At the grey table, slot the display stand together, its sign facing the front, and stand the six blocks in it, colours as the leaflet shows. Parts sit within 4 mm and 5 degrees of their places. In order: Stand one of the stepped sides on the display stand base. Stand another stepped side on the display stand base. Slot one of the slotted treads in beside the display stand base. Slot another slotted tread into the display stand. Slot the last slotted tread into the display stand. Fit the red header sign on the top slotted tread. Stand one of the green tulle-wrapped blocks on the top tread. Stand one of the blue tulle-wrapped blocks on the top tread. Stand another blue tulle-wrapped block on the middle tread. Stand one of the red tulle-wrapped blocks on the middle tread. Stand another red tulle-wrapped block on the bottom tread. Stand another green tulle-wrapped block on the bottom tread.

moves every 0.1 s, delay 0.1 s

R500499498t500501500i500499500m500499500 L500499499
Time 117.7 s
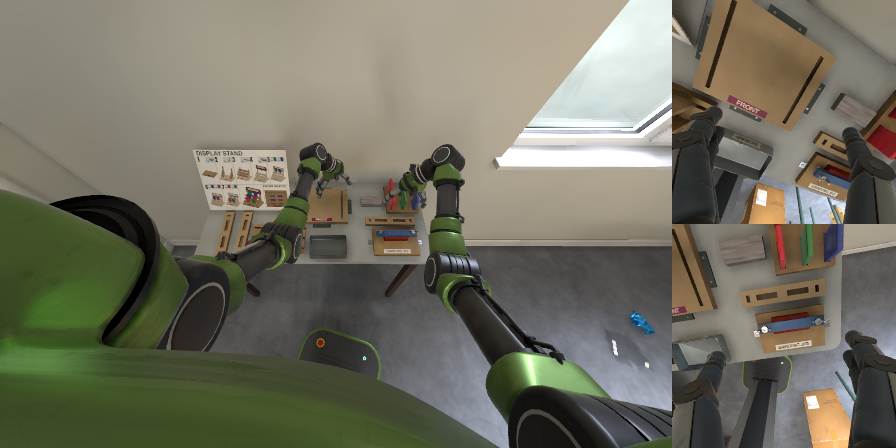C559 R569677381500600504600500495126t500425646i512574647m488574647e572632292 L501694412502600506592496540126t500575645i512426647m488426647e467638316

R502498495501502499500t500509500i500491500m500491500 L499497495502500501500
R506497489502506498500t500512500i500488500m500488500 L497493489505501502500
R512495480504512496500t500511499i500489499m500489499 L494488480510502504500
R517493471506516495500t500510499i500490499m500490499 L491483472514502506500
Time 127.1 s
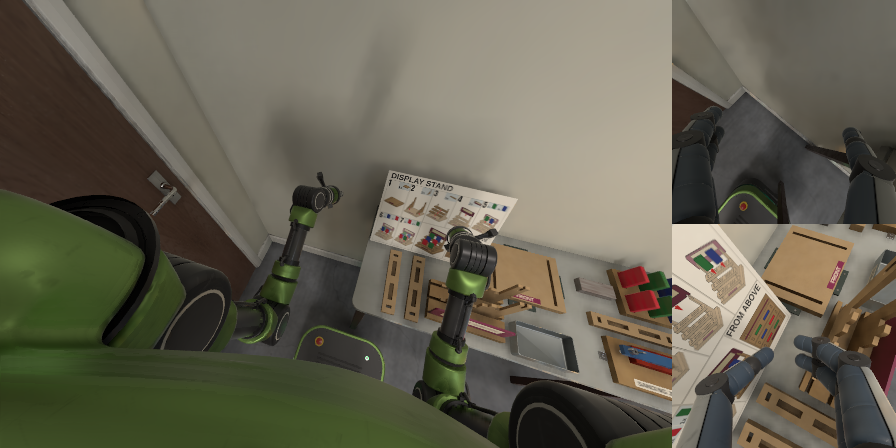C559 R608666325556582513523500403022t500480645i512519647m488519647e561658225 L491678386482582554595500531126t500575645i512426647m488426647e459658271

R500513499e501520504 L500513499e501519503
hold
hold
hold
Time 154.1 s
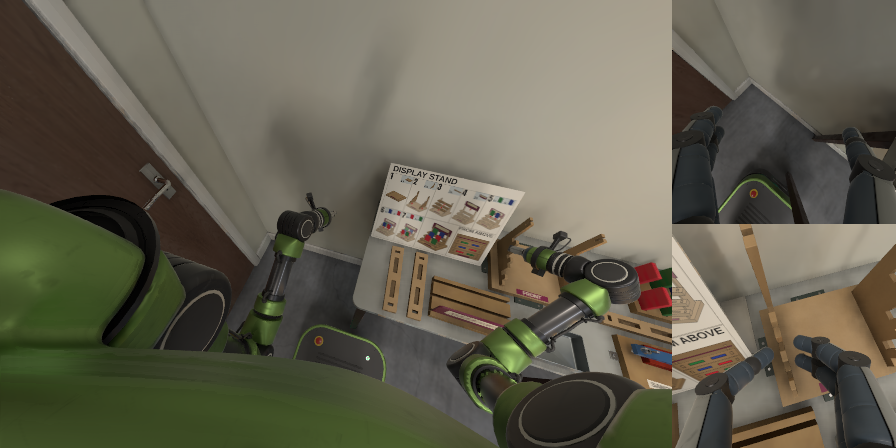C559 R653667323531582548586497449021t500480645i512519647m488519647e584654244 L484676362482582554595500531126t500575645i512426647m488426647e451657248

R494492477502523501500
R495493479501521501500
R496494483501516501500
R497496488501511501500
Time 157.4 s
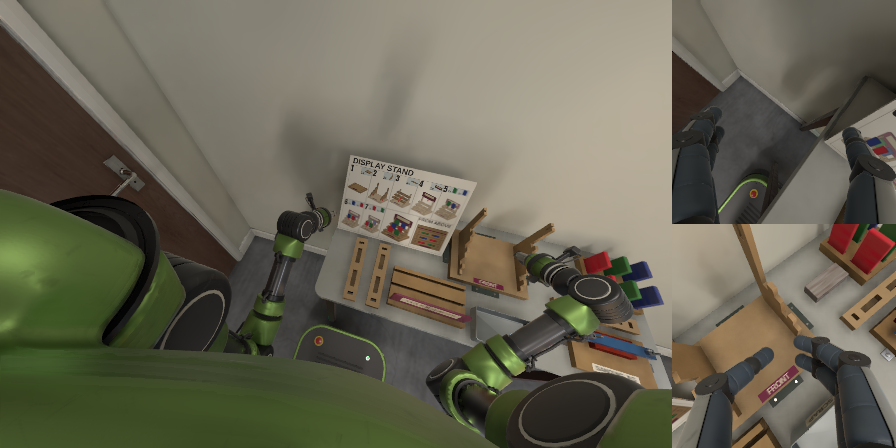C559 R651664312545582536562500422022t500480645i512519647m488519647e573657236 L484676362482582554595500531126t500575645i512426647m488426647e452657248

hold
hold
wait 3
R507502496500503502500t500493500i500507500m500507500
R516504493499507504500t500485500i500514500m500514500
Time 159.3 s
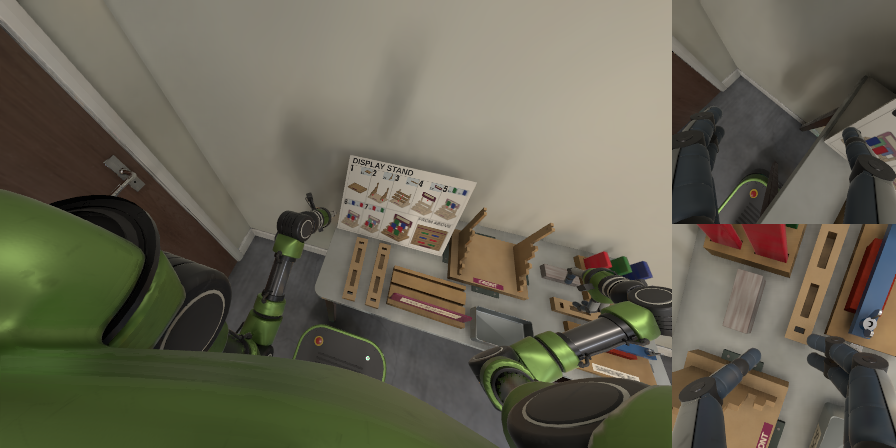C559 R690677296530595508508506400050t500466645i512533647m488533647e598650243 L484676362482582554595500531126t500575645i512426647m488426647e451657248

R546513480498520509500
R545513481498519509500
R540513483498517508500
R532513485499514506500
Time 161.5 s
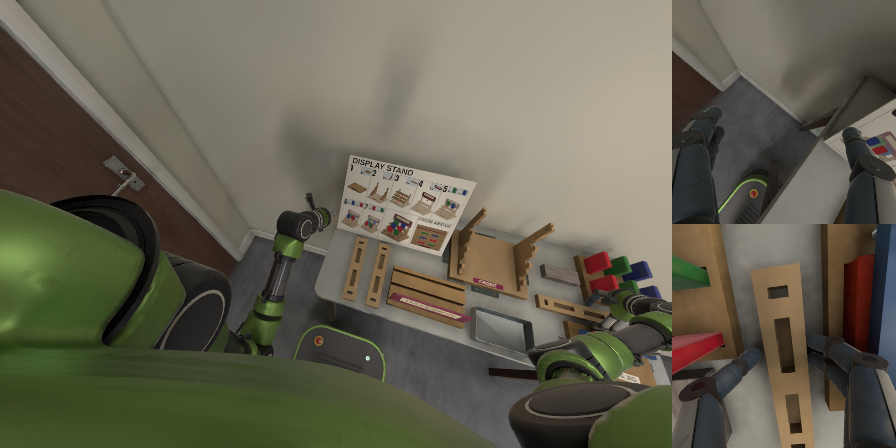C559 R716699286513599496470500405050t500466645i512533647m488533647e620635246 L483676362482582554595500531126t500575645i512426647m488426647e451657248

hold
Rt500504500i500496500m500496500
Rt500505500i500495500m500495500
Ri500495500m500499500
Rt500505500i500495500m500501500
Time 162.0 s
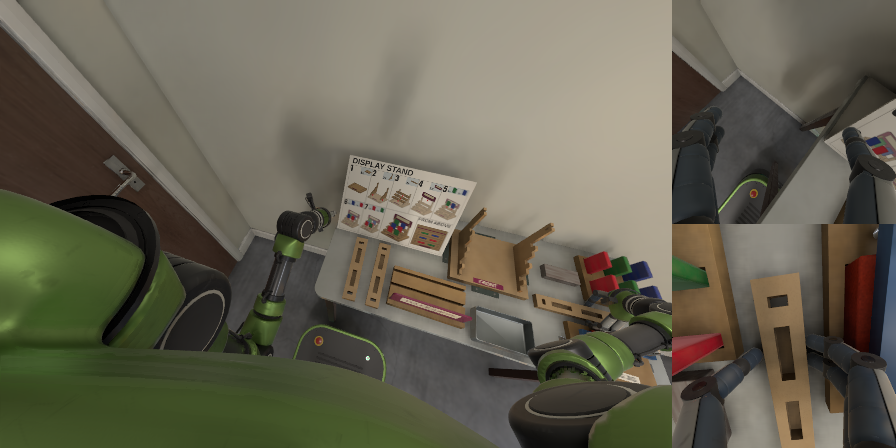C559 R716699285513599496470500405045t500469645i512531647m488531647e621635246 L484676362482582554595500531126t500575645i512426647m488426647e451657248

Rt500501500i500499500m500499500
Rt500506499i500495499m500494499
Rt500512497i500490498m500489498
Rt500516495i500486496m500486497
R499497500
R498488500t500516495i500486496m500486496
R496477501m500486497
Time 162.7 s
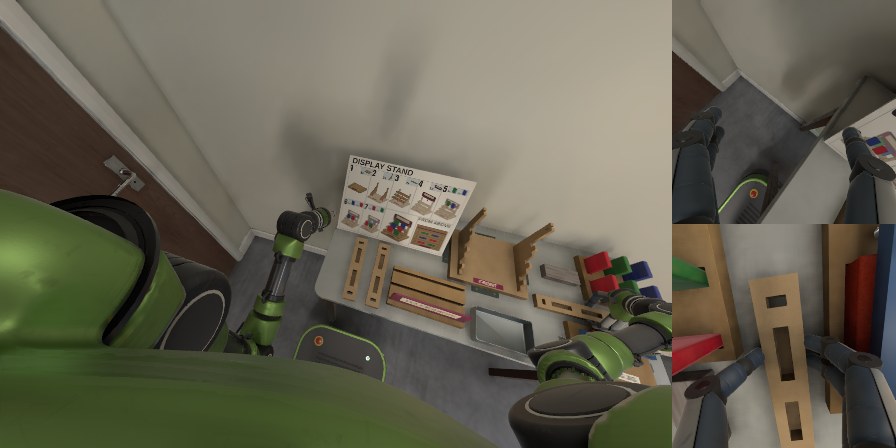C559 R716699285513599496470501405040t500472645i512528647m488529647e620635246 L483676362482582554595500531126t500575645i512426647m488426647e451657248

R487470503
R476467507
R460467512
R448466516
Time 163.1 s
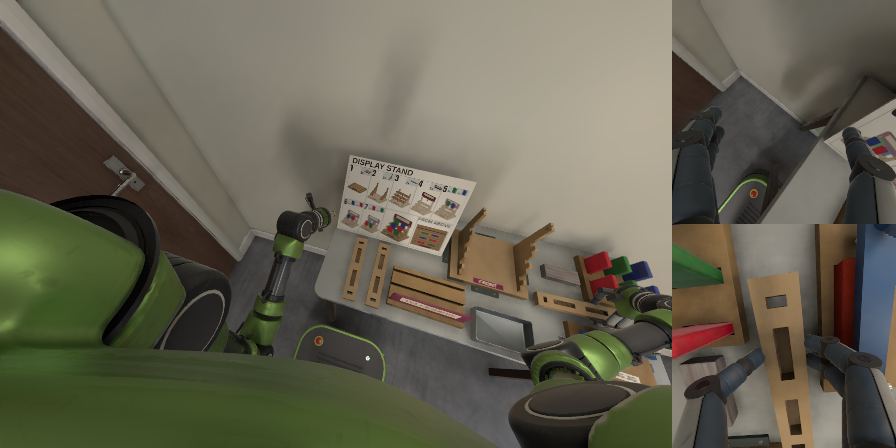C559 R712691286513599497470501405039t500472645i512528646m488529647e617638246 L483676362482582554595500531126t500575645i512426647m488426647e451657248

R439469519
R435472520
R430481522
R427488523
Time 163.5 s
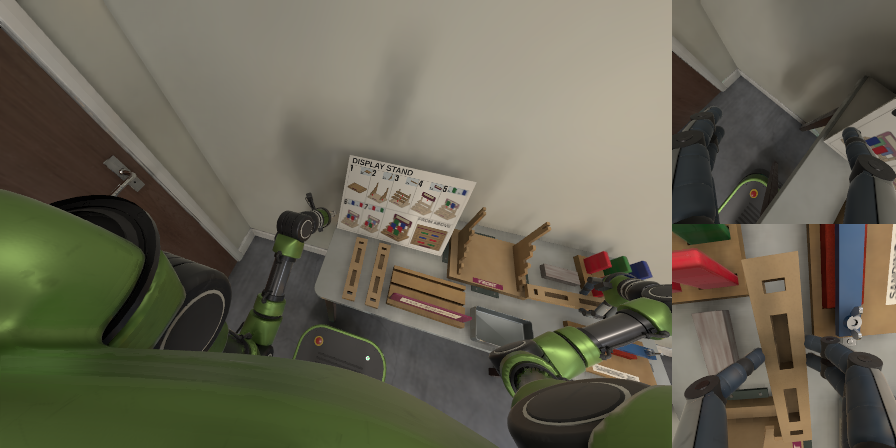C559 R695681292515599497470501405039t500472645i512528646m488529647e604646246 L483676362482582554595500531126t500575645i512426647m488426647e451657248

R425494524500499502500
R424498525
R425500525
R427501524t500511497i500488497m500491497
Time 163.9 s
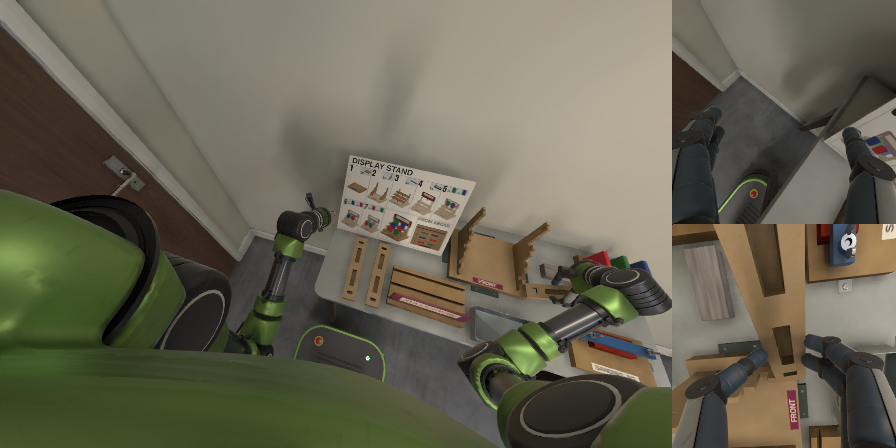C559 R672677299514599497470501404028t500478643i512525646m488522646e589653245 L483676362482582554595500531126t500575645i512426647m488426647e451657248

R430500522t500507499i500493499m500493498
R433501520500500500500t500493505i500504504m500503503
R453500514t500495506i500503504m500502504
Rt500496504i500501503m500501503
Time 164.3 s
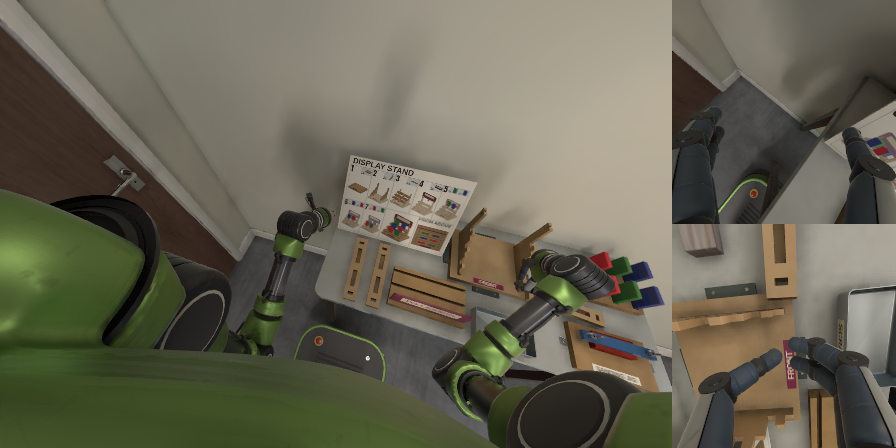C559 R649678307514599496471500404008t500488641i512514644m488514644e575657240 L484676362482582554595500531126t500575645i512426647m488426647e451657248

Rt500502501i500496501m500497501
Rt500505500i500495500m500495500
Rt500505500i500494500m500495500
Rt500505500i500494500m500495500
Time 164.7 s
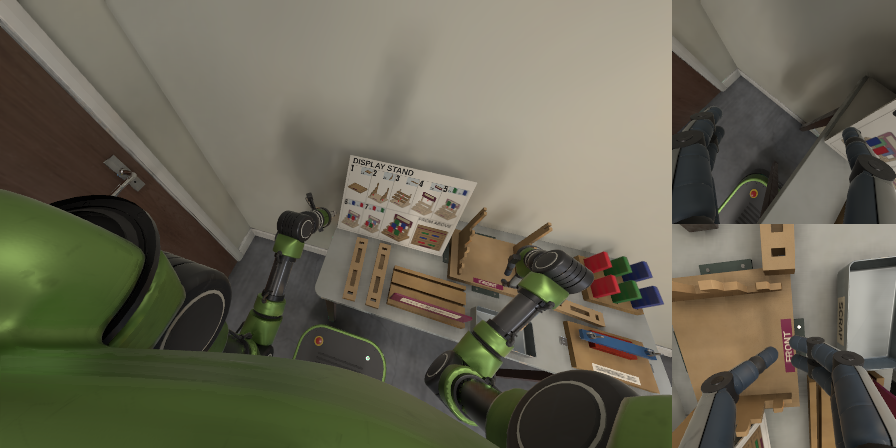C559 R642678309514599496471501404011t500486645i512514647m488514647e572657239 L484676362482582554595500531126t500575645i512426647m488426647e451657248

Rt500505500i500494500m500495500
Rt500505500i500494500m500495500
Rt500504500m500494500
Rt500506498i500494498m500495498
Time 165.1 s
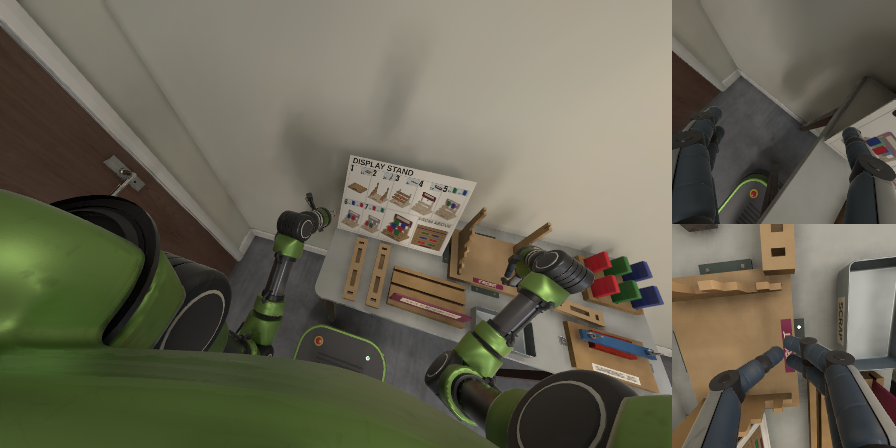C559 R643678309514599496471501404000t500492646i512507647m488508647e572657239 L484676362482582554595500531126t500575645i512426647m488426647e451657248

Rt500512494i500490495m500490495
Rt500514493i500488495m500489495
Rt500508496i500493497m500494497
R500498501500500499500t500501500i500499499m500499500
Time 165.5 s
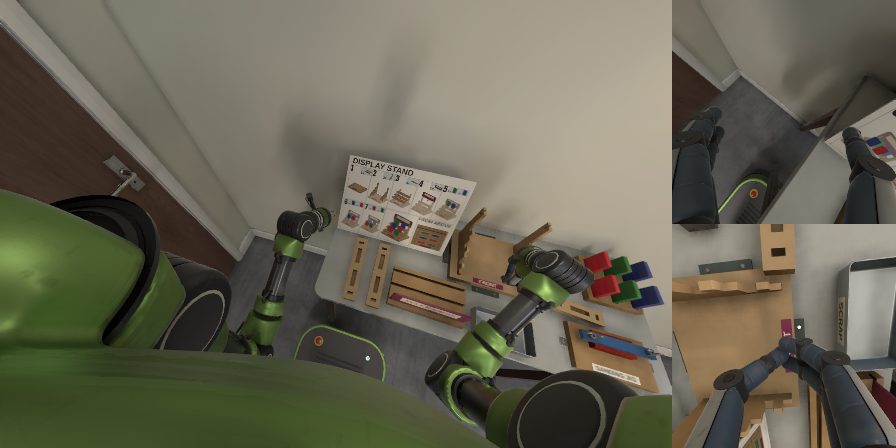C559 R643678309513599496471501404000t500497644i512503646m488503645e572657239 L484676362482582554595500531126t500575645i512426647m488426647e451657248

R505495509i500499499
R510490519499500498500t500501500m500499500
R517485530499500497500m500499500
R522481539499500496500t500501499
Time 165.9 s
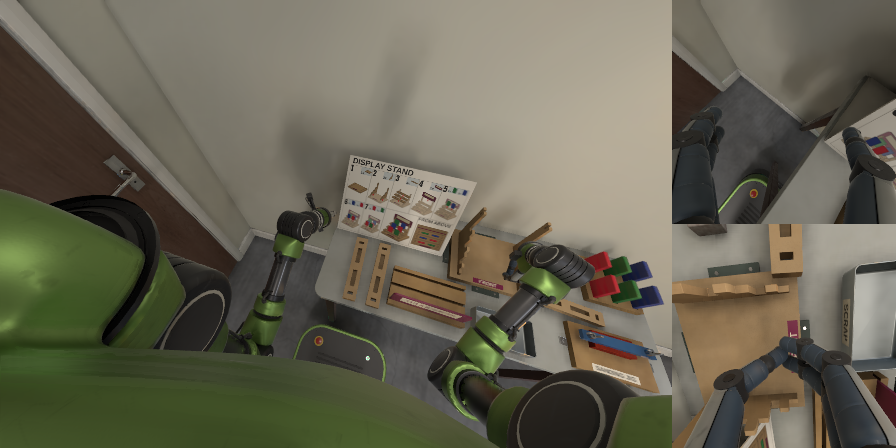C559 R645676312515599496471500404000t500496645i512504646m488504646e574657242 L484676362482582554595500531126t500575645i512426647m488426647e452657248

R525478544499500495500
R526477546499500495500
R526476547498500494500
R526477546498500495500
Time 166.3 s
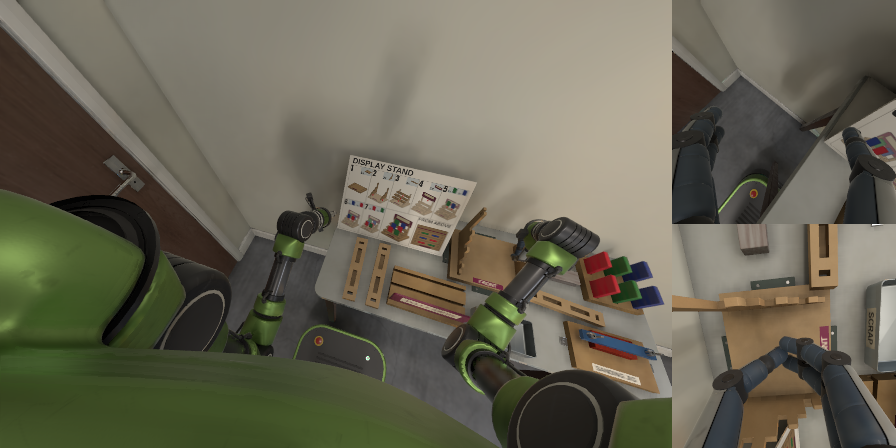C559 R653669327520598494471500404000t500495644i512504646m488504646e583652253 L484676362482582554595500531126t500575645i512426647m488426647e451657248

R525477544499500495500
R524479540499500495500
R521484530
R517489518
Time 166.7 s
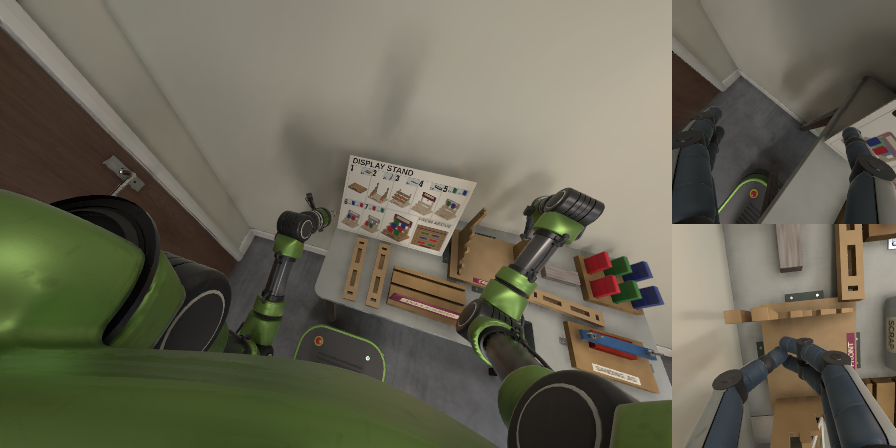C559 R661663341525596492470500404000t500495644i512504646m488504646e592645266 L484676361482582554595500531126t500575645i512426647m488426647e451657248

R513494507
R511496501
R509498498
R507498497
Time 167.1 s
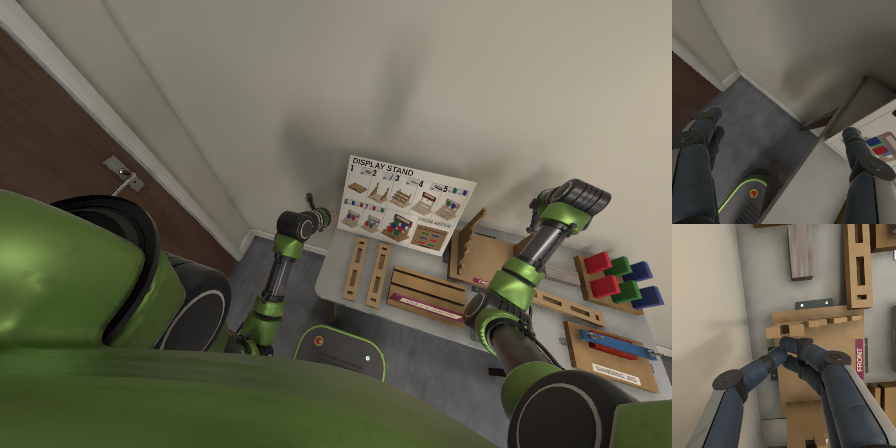C559 R666661345526596492470500404000t500495644i512504646m488504646e596641271 L484676361482582554595500531126t500575645i512426647m488426647e451657247

R504499498500500499500
hold
R499499499
hold
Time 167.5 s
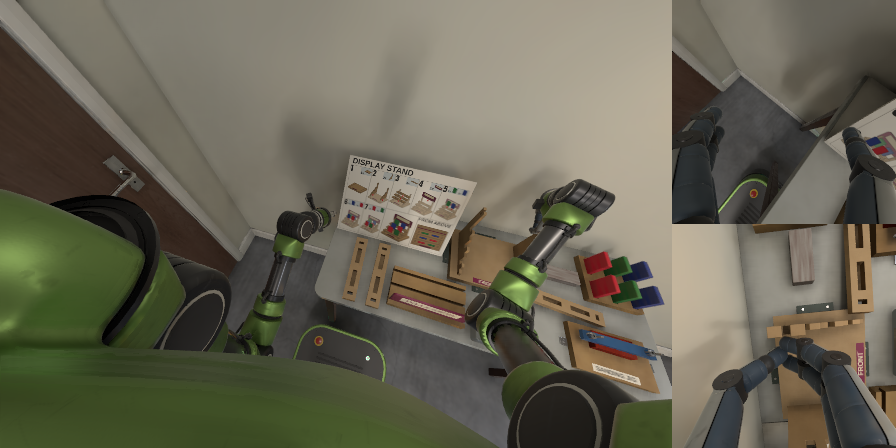C559 R668661344527596492470500404000t500495644i512504646m488504646e597640271 L484676361482582554595500531126t500575645i512426647m488426647e451657248

hold
R498497499
R493490500t500498500i500502500m500503500
R487481500t500485502i500515502m500515501
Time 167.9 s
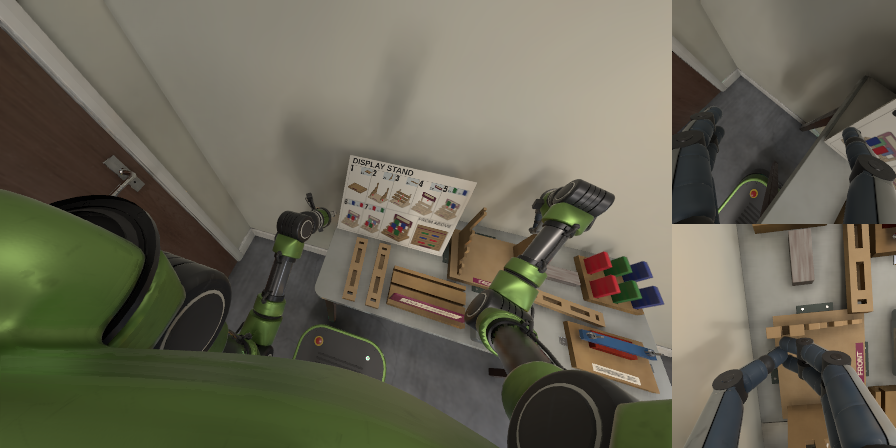C559 R668660344527596492470500404000t500495644i512504646m488504646e596641271 L484676361482582554595500531126t500575645i512426647m488426647e451657248

R484473491t500472502i500525501m500528501
R483471479t500472500i500528500m500524500
R487473465t500481499i500520499m500519499
R492478455500500501500
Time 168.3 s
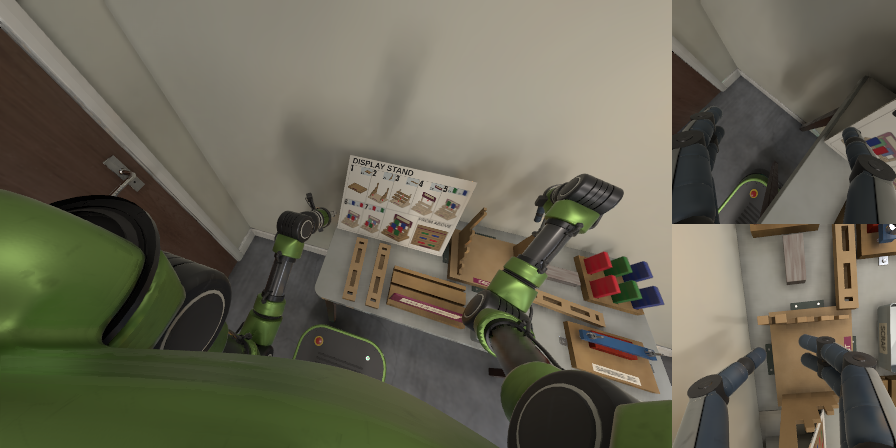C559 R663652341527596492471500404043t500468646i512528647m488528647e595641270 L484676361482582554595500531126t500575645i512426647m488426647e451657247

R504493451500501502500i500505500
R516508451501501503500
R528524451501501503500
R534532452501501503500
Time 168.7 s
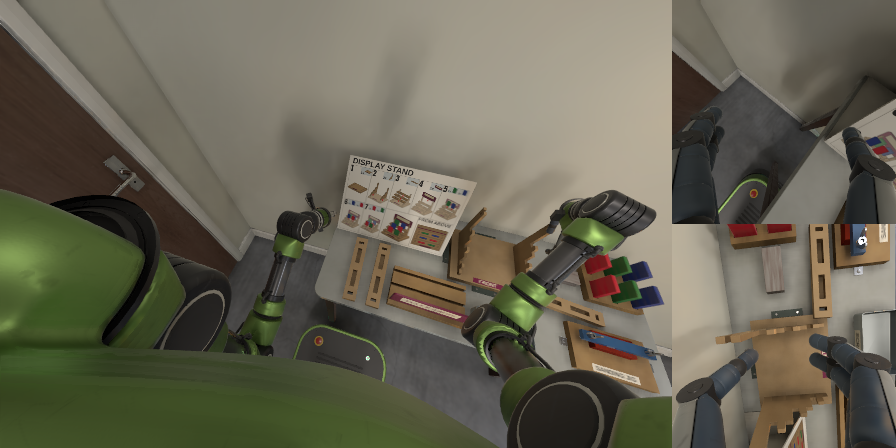C559 R665651325525596493470501405055t500463645i512535647m488535646e595645264 L484676361482582554595500531126t500575645i512426647m488426647e451657248

R537536452501501503500
R537538452501502503500
R538538452501502503500
R537538452501502503500
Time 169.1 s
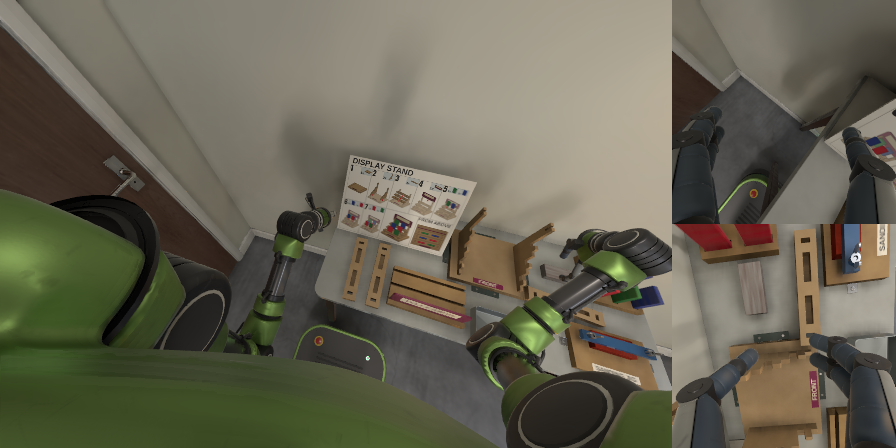C559 R677663310521597493469500405055t500463645i512536647m488536646e596648254 L484676362482582554595500531126t500575645i512426647m488426647e451657248

R536536453501501503500
R533535457501501503500
R525534468
R516534479501501501500
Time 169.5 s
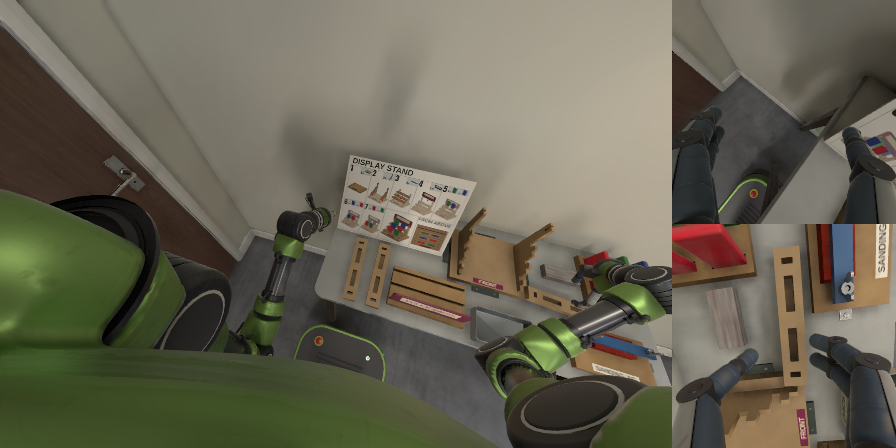C559 R690675295517598494467500406056t500463645i512536647m488536646e600648248 L484676362482582554595500531126t500575645i512426647m488426647e451657248

R507529489
R503523494
R501514498
R500507499
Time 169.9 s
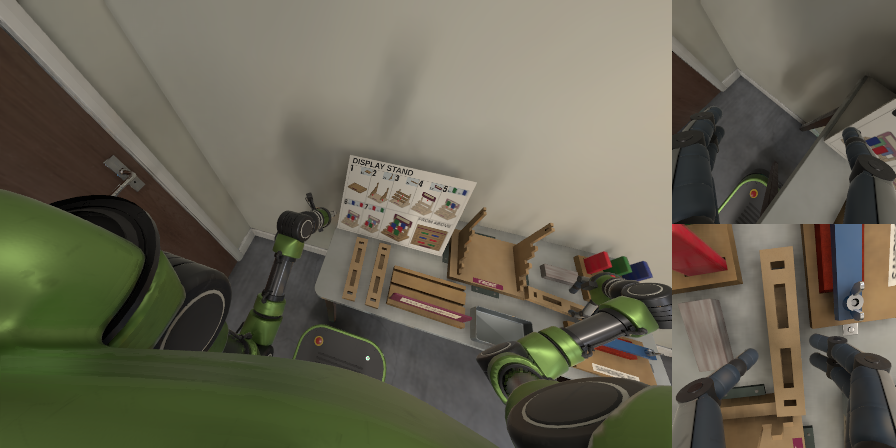C559 R693685291516599495467501406056t500463645i512536647m488536646e600648245 L484676362482582554595500531126t500575645i512426647m488426647e451657248

hold
hold
hold
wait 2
R500507499
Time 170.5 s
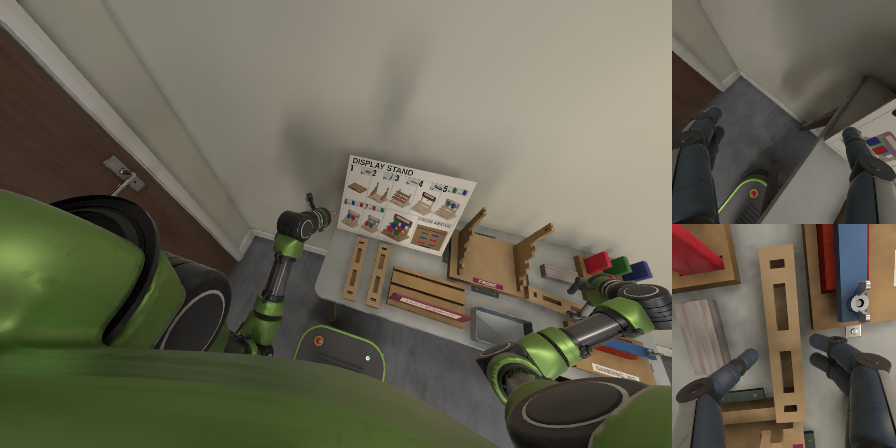C559 R693687291517598495467501406056t500463645i512536647m488536646e600649245 L484676362482582554595500531126t500575645i512426647m488426647e451657248

R501516499
R502522498
R503521498
R502518498
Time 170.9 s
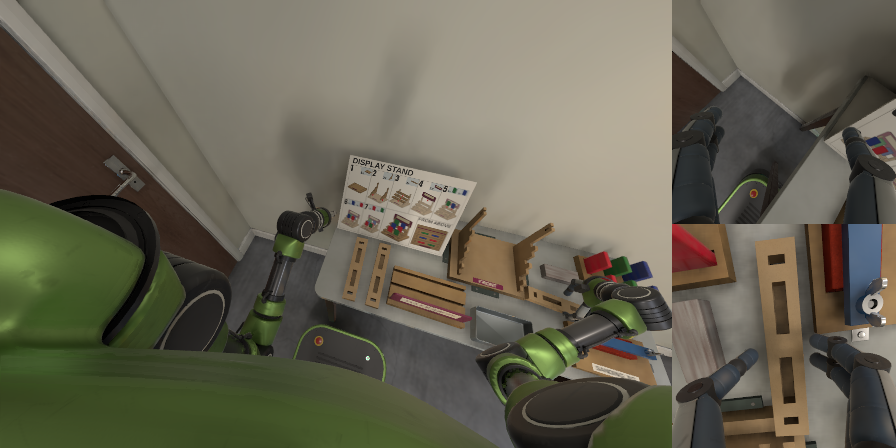C559 R694692291517598495467500406056t500463645i512536647m488536646e600649245 L484676362482582554595500531126t500575645i512426647m488426647e451657248

R501514499
R500508499
hold
hold
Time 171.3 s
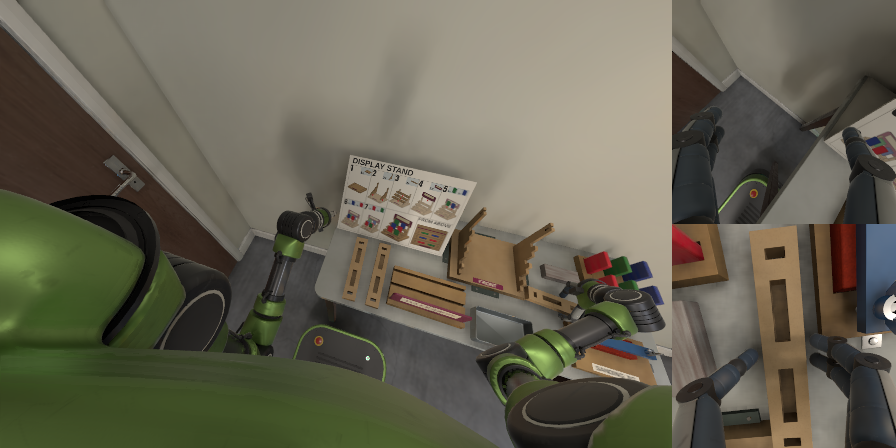C559 R695697291517598495467501406056t500463645i512536647m488536646e600649245 L484676362482582554595500531126t500575645i512426647m488426647e451657248

hold
Rt500504500i500496500m500496500
Rt500505500i500495500m500495500
Rt500505500i500495500
Rt500505500i500495500m500495500
Rt500505500i500495500m500495500
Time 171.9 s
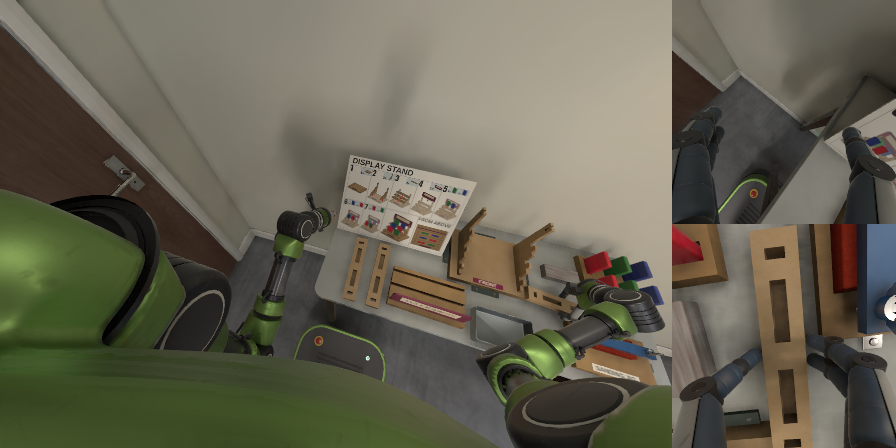C559 R695697291517598495467501406047t500467645i512532647m488532646e600649245 L484676362482582554595500531126t500575645i512426647m488426647e451657248

Rt500505500i500495500m500495500
Rt500505499i500496499
Rt500516495i500487496m500488497
Rt500527490i500478493m500479494
Rt500530487i500476492m500476492
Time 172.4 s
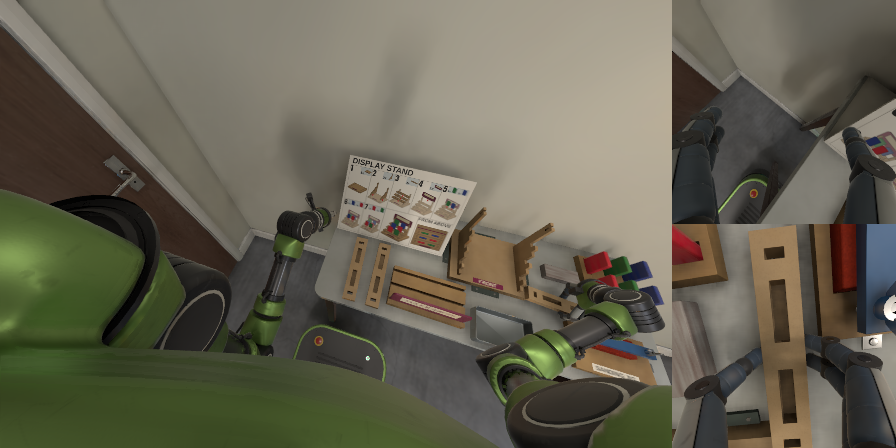C559 R695697291517598495467501406040t500471645i512528647m488529647e600649245 L484676362482582554595500531126t500575645i512426647m488426647e451657248

Rt500530488i500475492m500475492
R499495499i500474491
R499489499
R499479500
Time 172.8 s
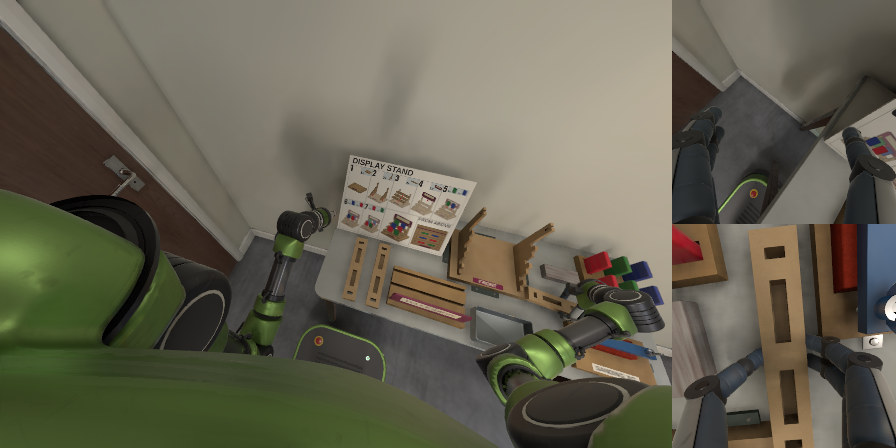C559 R695697291517598495467501406038t500473644i512528647m488528646e600649245 L484676362482582554595500531126t500575645i512426647m488426647e451657248

R499469500
R497460500
R494456501
R483463505499500499500
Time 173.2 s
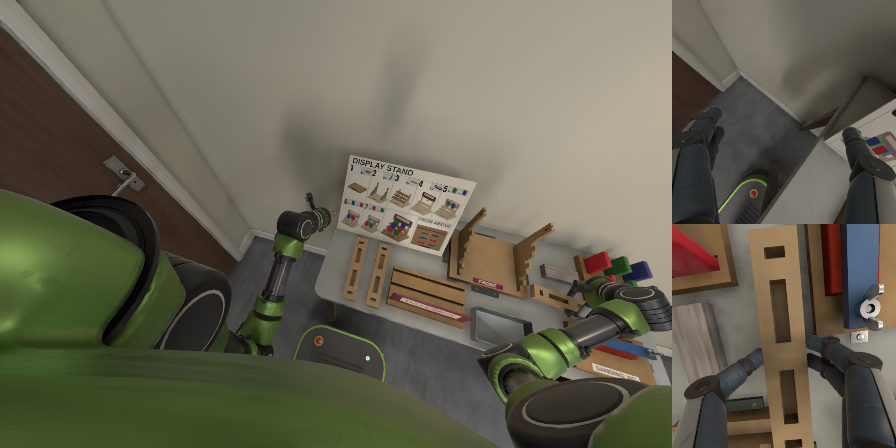C559 R694688291517598495467501406038t500473644i512528646m488528646e600648245 L484676362482582554595500531126t500575645i512426647m488426647e451657248

R470475509499499499500
R454487515499499498500
R444494518499499497500
R436497521499499497500
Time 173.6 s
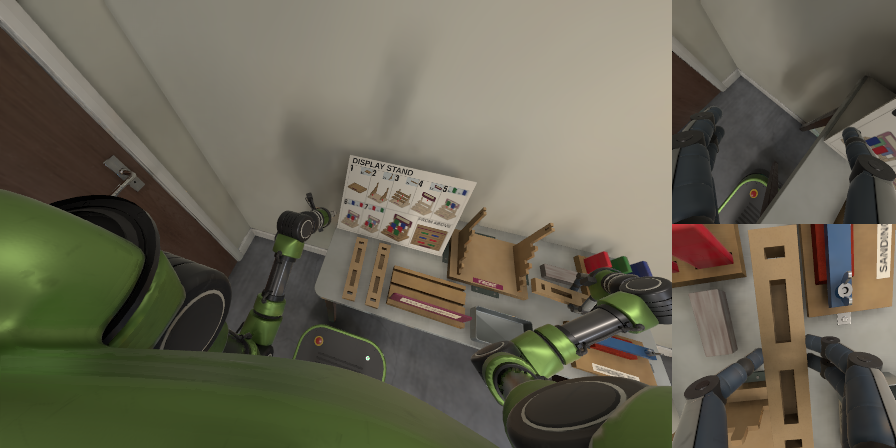C559 R686679294518598494467501406038t500473644i512528646m488528646e596650245 L484676362482582554595500531126t500575645i512426647m488426647e451657248

R434499521499498497500
R433499522499498497500
R433499522499498497500
R434499522499499497500
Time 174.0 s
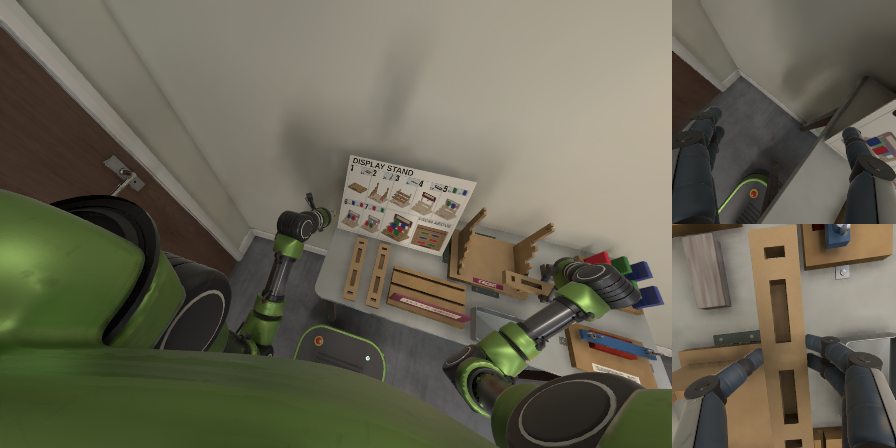C559 R666678301522597493469501405038t500473644i512528646m488528646e581655242 L484676362482582554595500531126t500575645i512426647m488426647e451657248

R437500521499499497500
R446503520499499498500
R459506520
R476510518499499499500
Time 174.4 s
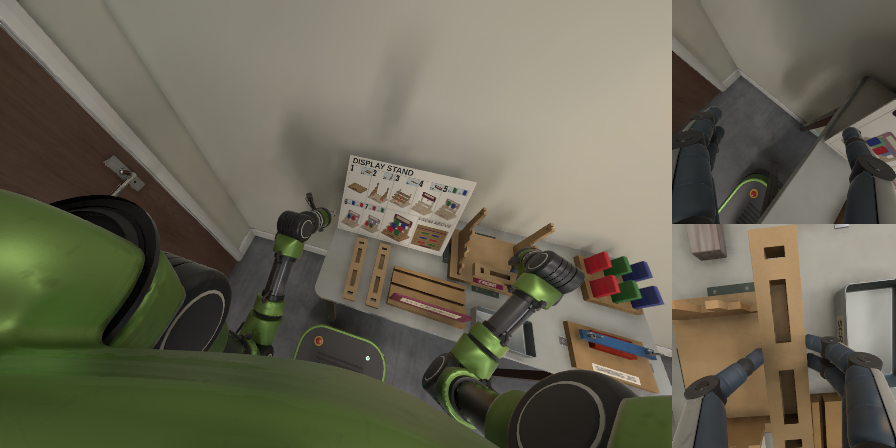C559 R645679308526596492470501405038t500473644i512528646m488528646e570658237 L484676362482582554595500531126t500575645i512426647m488426647e451657248

R489510515
R496508509
hold
hold
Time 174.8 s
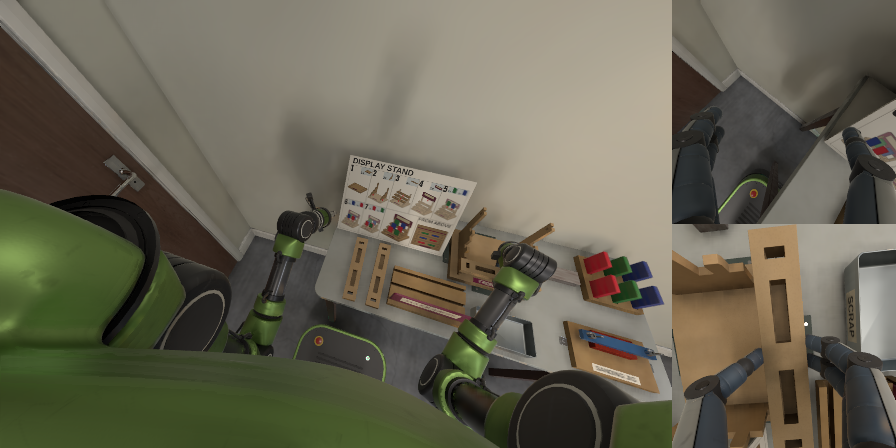C559 R639682313527596491471500404038t500473644i512528646m488528646e568658237 L484676362482582554595500531126t500575645i512426647m488426647e451657248

hold
hold
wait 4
R501502504500501501500
R502506507499501501500
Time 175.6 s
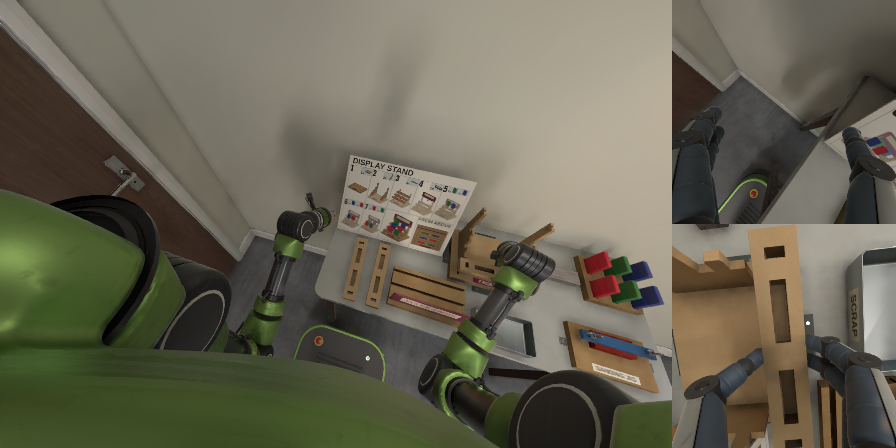C559 R639683313527596492471500404038t500473644i512528646m488528646e568658237 L484676362482582554595500531126t500575645i512426647m488426647e451657248

R502508508
R501509505t500528489m500474491
R500507501
R500505499500500500500
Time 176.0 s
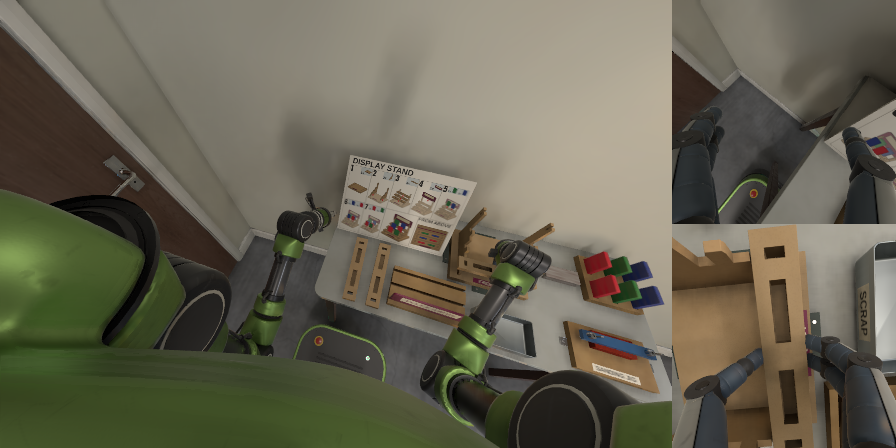C559 R639686316526596490470498405038t500473644i512528646m488528646e569657239 L484676362482582554595500531126t500575645i512426647m488426647e451657248

hold
hold
hold
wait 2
R499503500
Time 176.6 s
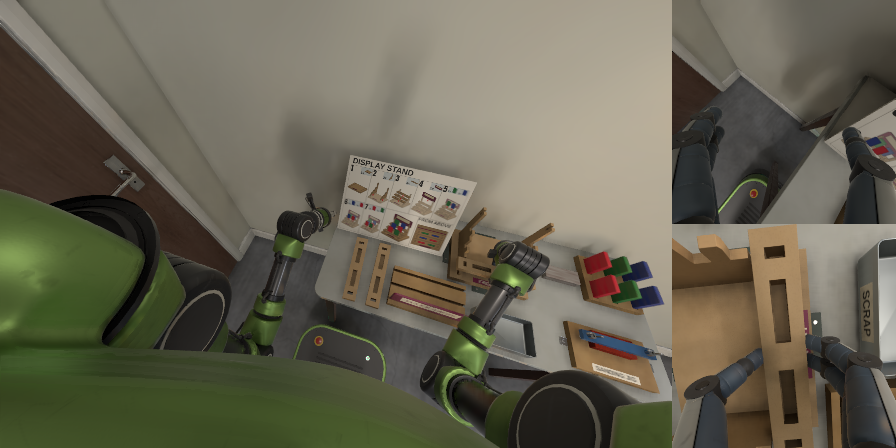C559 R640687316526596490470498405038t500473644i512528646m488528646e569657239 L484676362482582554595500531126t500575645i512426647m488426647e451657248

R499508500
R499510500
R500508499
R500504499
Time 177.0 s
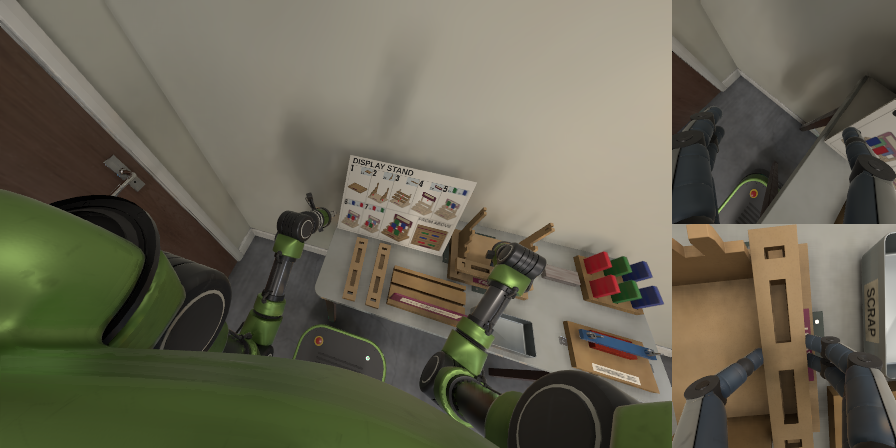C559 R640689316526596490470498405038t500473644i512528646m488528646e569657239 L484676362482582554595500531126t500575645i512426647m488426647e451657248

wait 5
R499500499
hold
hold
R500501499t500515496i500486497m500486497
Rt500501500i500499500m500500501
Rt500499500i500501500m500501500
Rt500498500i500503500m500503500
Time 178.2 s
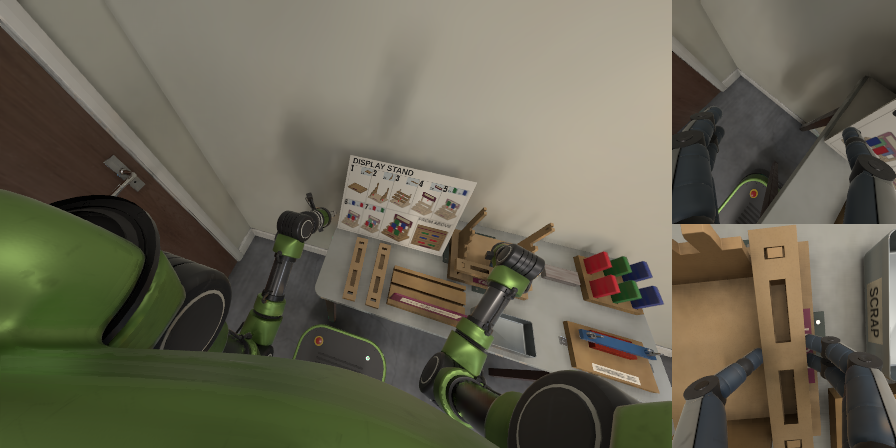C559 R640690316526596490470499405041t500471645i512529647m488529647e569658238 L484676362482582554595500531126t500575645i512426647m488426647e452657248

Rt500497500i500503500m500503500
Rt500494500i500506500m500506500
Rt500494501
Rm500503500
